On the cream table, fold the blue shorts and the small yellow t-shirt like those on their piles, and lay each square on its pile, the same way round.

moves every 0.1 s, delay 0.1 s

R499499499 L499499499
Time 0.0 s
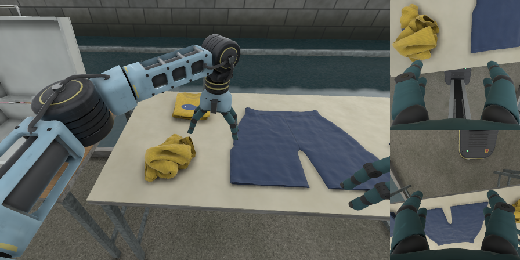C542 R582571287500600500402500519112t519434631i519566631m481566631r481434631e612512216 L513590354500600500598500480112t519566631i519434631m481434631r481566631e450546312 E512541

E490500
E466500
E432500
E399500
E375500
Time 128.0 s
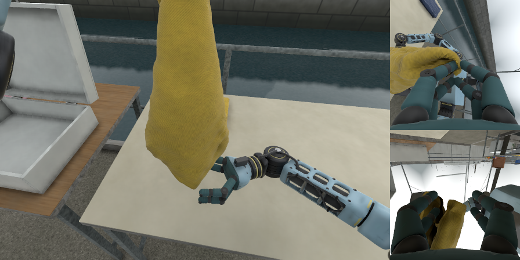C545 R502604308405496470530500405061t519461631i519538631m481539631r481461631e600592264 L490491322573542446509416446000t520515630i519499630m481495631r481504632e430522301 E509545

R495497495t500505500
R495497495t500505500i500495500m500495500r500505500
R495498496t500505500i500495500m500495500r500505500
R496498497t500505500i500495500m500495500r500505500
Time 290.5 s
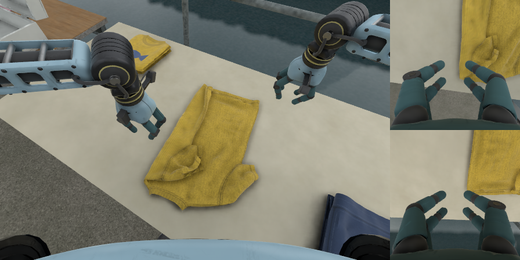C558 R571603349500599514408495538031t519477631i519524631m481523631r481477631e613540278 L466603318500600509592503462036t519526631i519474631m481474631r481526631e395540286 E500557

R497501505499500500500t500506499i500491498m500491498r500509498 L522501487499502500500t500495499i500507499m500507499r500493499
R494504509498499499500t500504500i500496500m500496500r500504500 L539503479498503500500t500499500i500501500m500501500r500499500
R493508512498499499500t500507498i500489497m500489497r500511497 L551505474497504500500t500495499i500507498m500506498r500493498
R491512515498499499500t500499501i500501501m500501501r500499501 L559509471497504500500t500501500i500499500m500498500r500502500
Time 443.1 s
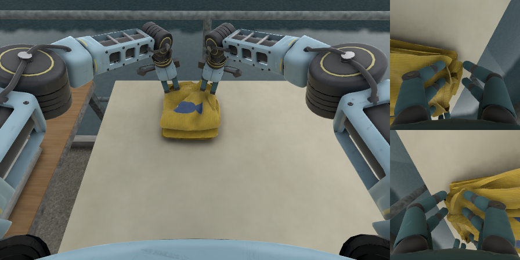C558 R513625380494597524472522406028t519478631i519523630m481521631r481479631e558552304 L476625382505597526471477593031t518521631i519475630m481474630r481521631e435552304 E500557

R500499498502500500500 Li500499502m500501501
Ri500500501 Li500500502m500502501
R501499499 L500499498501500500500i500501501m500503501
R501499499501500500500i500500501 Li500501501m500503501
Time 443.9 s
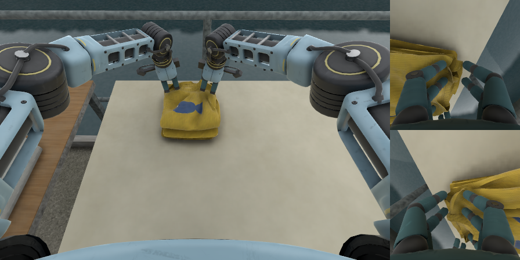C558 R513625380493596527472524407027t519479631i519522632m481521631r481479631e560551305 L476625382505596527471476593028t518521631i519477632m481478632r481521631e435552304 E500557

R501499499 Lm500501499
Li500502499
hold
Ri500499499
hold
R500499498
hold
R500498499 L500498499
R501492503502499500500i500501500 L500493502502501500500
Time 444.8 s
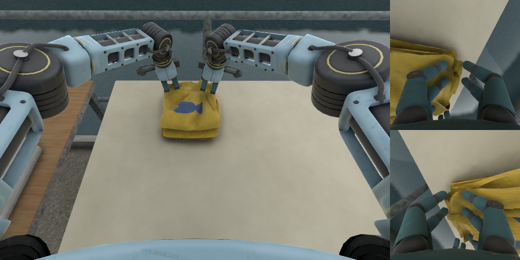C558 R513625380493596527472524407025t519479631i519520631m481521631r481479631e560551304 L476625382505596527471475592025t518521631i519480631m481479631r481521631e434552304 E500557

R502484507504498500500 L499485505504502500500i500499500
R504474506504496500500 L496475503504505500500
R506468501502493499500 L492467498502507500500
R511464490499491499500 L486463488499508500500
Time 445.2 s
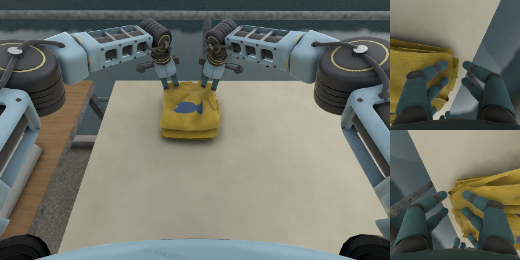C558 R514620382493595530474527407026t519479631i519521631m481521631r481479631e561549304 L476621383505595530473473592026t518521631i519479631m481479631r481521631e433550303 E500557

R517464481496491500500 L482463478496509499500
R521468474494491501500 L479467471494510498500
R523473470493491501500 L478472467493510498500
R522478467493491501500 L479477464493509498500
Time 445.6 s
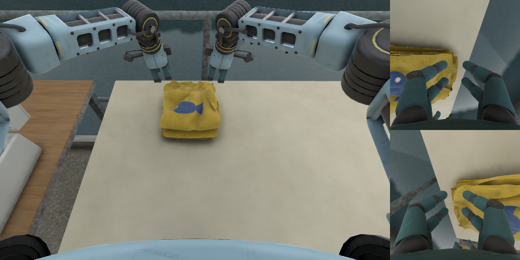C558 R518609378490596527484525405026t519479631i519521631m481521631r481479631e570542303 L470609378509596527482475595026t518521631i519479631m481479631r481521631e422542301 E500557

R522482465493492502500 L479481463493508498500
R521485461492492503500 L480484460492508497500
R521487459492492503500 L480487459492508497500
R518491463493493502500 L483491463493507497500
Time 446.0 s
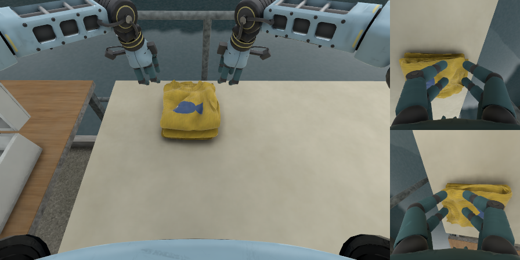C558 R525602367486597519493518402026t519479631i519521631m481521631r481479631e583537299 L463602366514597519491482598026t518521631i519479631m481479631r481521631e409538295 E500557

R514495470494495501500 L486495469494505498500
R509498481496497501500 L492498480496503499500
R504500490
L499500497
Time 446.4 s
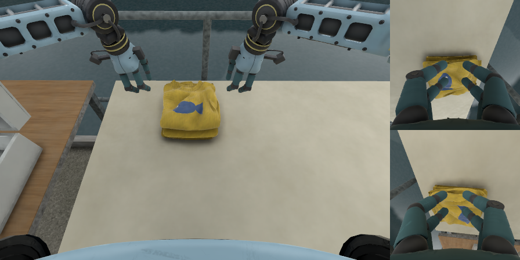C558 R530600356483598512499512401026t519479631i519521631m481521631r481479631e592536295 L458600356517598512497489599026t518521631i519479631m481479631r481521631e401538290 E500557

hold
hold
hold
R496501498t500488500i500512500m500513500r500488500 L505500498t500512500i500488500m500487500r500512499
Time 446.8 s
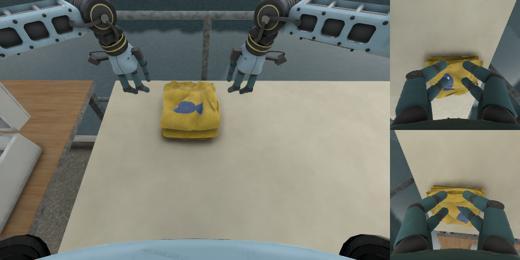C558 R531600355483598510500510401026t519479631i519521631m481521631r481479631e593536294 L458600355518598511498490599026t518521631i519479631m481479631r481521631e400538290 E500557

R491502497499500500500t500478500i500522500m500522500r500478500 L510502497499500501500t500522500i500478500m500478500r500522499
R484505496498500499500 L517505496498500501500m500479500r500521500
R479507496497500499500 L522508496497500501500r500514500e517498511
R476510495497500499500m500506500 L525510496497501501500
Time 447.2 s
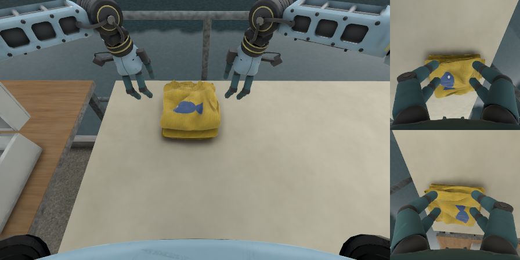C558 R527601355483598509500509400064t519459631i519539631m481539631r481461631e591537295 L462601354517598509498491600064t518541631i519461631m481461631r481539631e402538291 E500557

R476511495498500499500 L525511496497500501500
R478513495498499499500 L524512495498500501500
R479513496498500499500 L522513495498500501500
R480514496497500499500 L521514496498501501500
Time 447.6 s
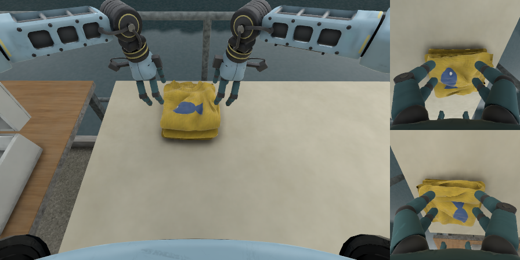C558 R520606353485599506500506400070t519457631i519543631m481543631r481457631e585538299 L470606353515599506498495600070t518543631i519457631m481457631r481543631e408538295 E500557

R480515496497500499500 L520515496497501501500
R482517496497500499500 L519516496497500501500
R483517497498500499500 L517517496
R484519497 L516519497498500500500
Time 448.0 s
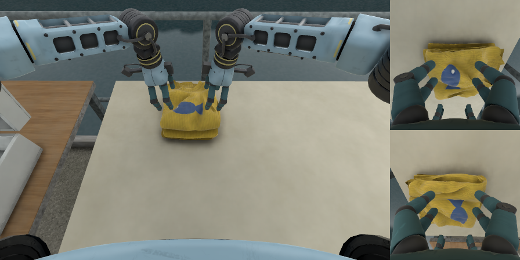C558 R513611352486599502500502400070t519457631i519543631m481543631r481457631e578541301 L477611352514599502499498600070t518543631i519457631m481457631r481543631e414541298 E500557

R486519497499499500500 L515520497
R489518497 L512518498499500500500
R492515498499500500500 L509514498
R495509498 L505508499500500500500
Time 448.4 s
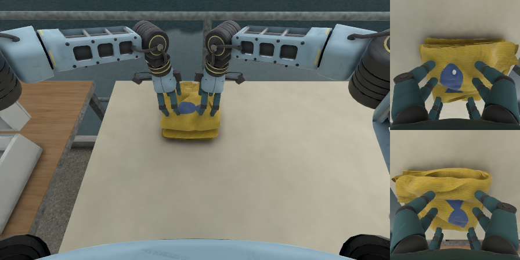C558 R508618352486599500501500400070t519457631i519543631m481543631r481457631e573544303 L481618352514599500499500600070t518543631i519457631m481457631r481543631e419544300 E500557

hold
hold
hold
hold
hold
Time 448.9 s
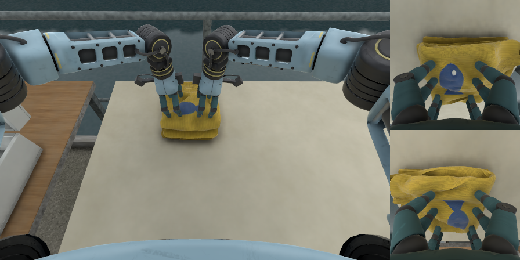C558 R507619352487599500501500400070t519457631i519543631m481543631r481457631e572546303 L482619352514599500499500600070t518543631i519457631m481457631r481543631e420545301 E500557

hold
R500502499 L500502498
R500505499 L500505498
R500509499 L500509498
R500511499 L500512499
R501513499 L500514499
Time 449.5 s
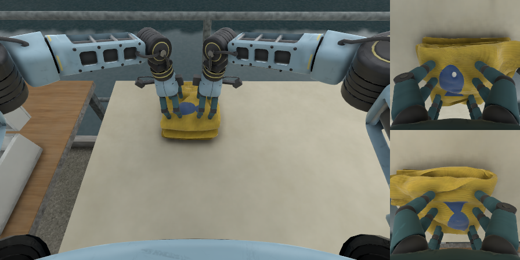C558 R507621352487599500501500400070t519457631i519543631m481543631r481457631e571546303 L482621352514599500499500600070t518543631i519457631m481457631r481543631e420546301 E500557

R501514499 L500514499
R500513499 L500512499
R500510499 L500509499
L500506499
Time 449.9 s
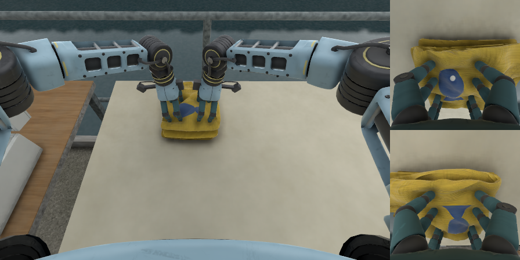C558 R507626352487599500501500400070t519457631i519543631m481543631r481457631e570549304 L482626352514599500499500600070t518543631i519457631m481457631r481543631e421549301 E500557

hold
hold
L500501499
Ri500500501 Lt500500501
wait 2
Lt500499500
hold
Rt500501501 L500500499
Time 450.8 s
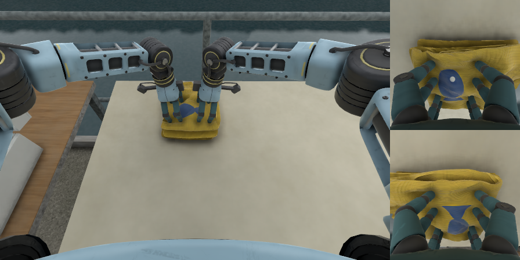C558 R507627352487599500501500400070t519457631i519543631m481543631r481457631e570550304 L482627352514599500499500600070t518543631i519457631m481457631r481543631e421549301 E500557

R500495499 L500495499i500500501
R500488499 L500487499
R500477499 L500477499
R500469498 L500469499
R501465498t500499499i500500499e505481497 L499466498
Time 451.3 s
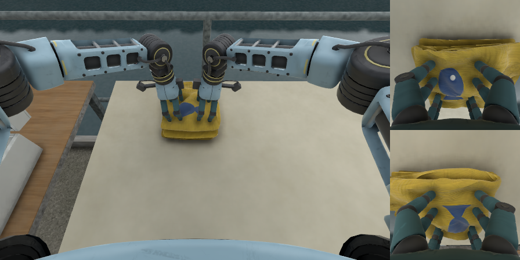C558 R507624352487599500501500400069t519458632i519543632m481543631r481457631e571548303 L482623352514599500499500600070t518543631i519457632m481457631r481543631e421547301 E500557

R502468498501500501500 L499468498501500500500i500500499
R506471498502500501500 L495471497501500499500
R510474498502500501500 L490474497502500499500
R517476496502500501500 L483476496503500499500
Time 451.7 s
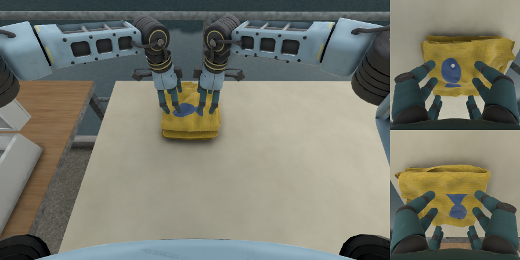C558 R508613352486599501500501400070t519457631i519543631m481543631r481457631e573542303 L482613352514599501499499600070t518543631i519457631m481457631r481543631e419542300 E500557

R523478495502500501500 L477477495503500499500
R530479494503500501500 L471479494503500499500
R535481493503500501500 L466481493503500499500
R540483493503500501500 L460484492503500499500e468492480
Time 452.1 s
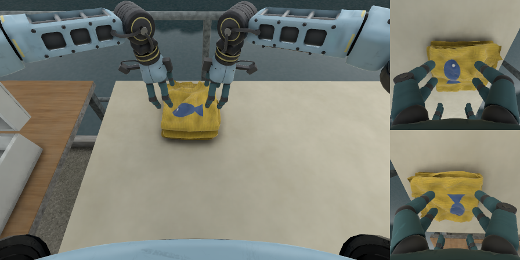C558 R515605351485599504500504400070t519457631i519543631m481543631r481457631e582537300 L475605350516599505499495600070t518543631i519457631m481457631r481543631e411539296 E500557

R543486492503500501500 L457486492502499499500
R540490493502500501500 L460490492502499499500
R534494493 L467493494
R522497496 L479497496
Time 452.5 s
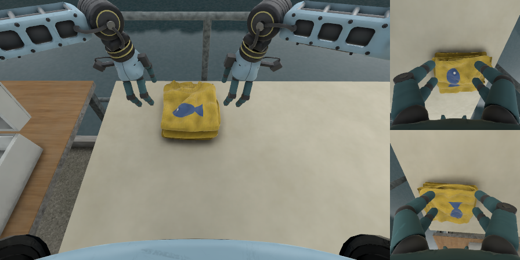C558 R528600349483598508500508400070t519457631i519543631m481543631r481457631e595536293 L461600348517598508498492600070t518543631i519457631m481457631r481543631e399537289 E500557

R511498498500500500500 L489499498
hold
hold
hold
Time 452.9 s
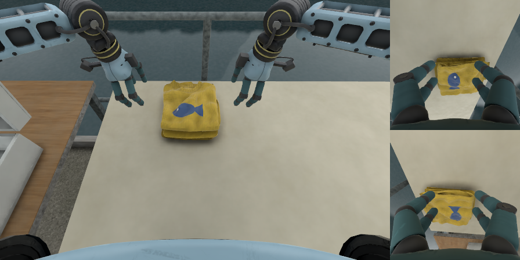C558 R534599348483598508500508400070t519457631i519543631m481543631r481457631e599536291 L456599348517598509498492600070t518543631i519457631m481457631r481543631e396537286 E500557

R504497494501500499500t500496500i500504500m500505500r500495500 L498496494501500501500t500505500i500495500m500495500r500505500
R509494488501500498500t500484500i500516500m500516500r500484500 L495493489501500502500t500517500i500483500m500483500r500517500
R517489480501500496500t500478500i500523500m500523500r500477500 L490489481501500504500t500523500i500482501m500481501r500519501
R523486475501501495500r500481500 L487486475501500505500i500483500m500483500r500518499
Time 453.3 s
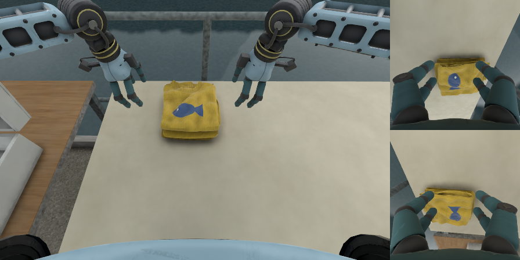C558 R535599347483598509500509400078t519452631i519547631m481547631r481453631e600535289 L455599346516598509498491600079t518548632i519453631m481453631r481547632e395537284 E500557

R526484471501501494500 L486484471502500506500i500489499m500488499r500511499
R527484470501501494500i500504500 L485484470502500506500
R527483470501500494500 L485484470501500506500i500497500m500497500
R527483470501500494500e520494474 L484483471501500506500i500498500m500499500
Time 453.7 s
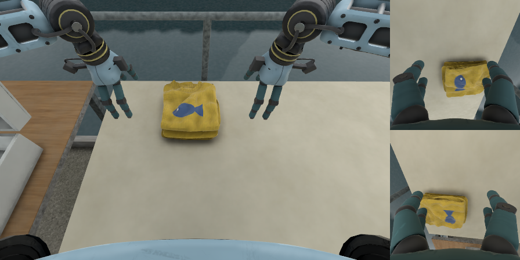C558 R543594338490599511500511401112t519434631i519566631m481566631r481434631e607533283 L450594338510599512499489599112t518566631i519436631m481435631r481565631e389535279 E500557

R527483470501500494500 L484483471501500506500
R526484471501501494500 L484484472501500506500
R523486475501501495500 L487486475501500505500
R518489481501501495500 L490489481500500504500
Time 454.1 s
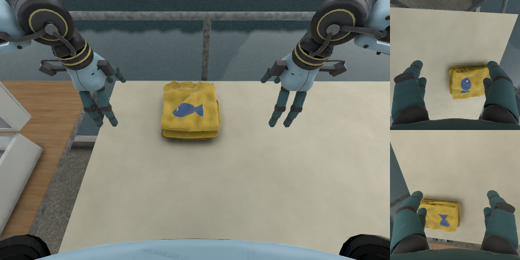C558 R552588329496599513500513401112t519434631i519566631m481566631r481434631e614532273 L445588329504599514499486599112t518566631i519434631m481434631r481566631e384534271 E500557

R511493488 L494493488
hold
hold
hold
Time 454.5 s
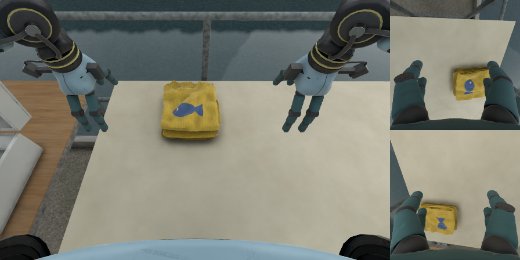C558 R557585324500599514500514401112t519434631i519566631m481566631r481434631e617532269 L442585324501599514500486599112t518566631i519434631m481434631r481566631e382534268 E500557

hold
hold
B498499500
B494495499
B487489497
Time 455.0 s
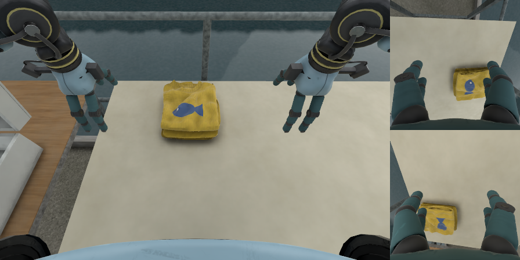C558 R557585324500599514500514401112t519434631i519566631m481566631r481434631e617532269 L442586324500599514500486599112t518566631i519434631m481434631r481566631e383534268 E500557

B479482495
B472476494
B466471492
B460467491
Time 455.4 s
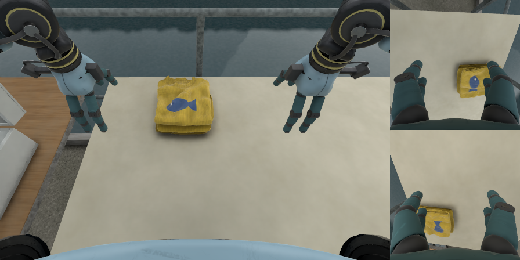C558 R558585323501599514500514401112t519434631i519566631m481566631r481434631e618532268 L443586323501599513500487599112t518566631i519434631m481434631r481566631e383534267 E500557

B454463490
B450460489
B447457488
B445455488
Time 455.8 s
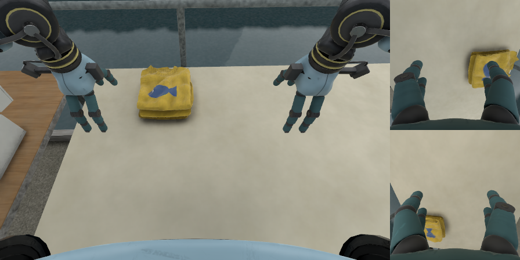C558 R557585324501599514500514401112t519434631i519566631m481566631r481434631e618532268 L442586323501599513500487599112t518566631i519434631m481434631r481566631e383534267 E500557

B443453488
B443452487
B443453487
B445454488
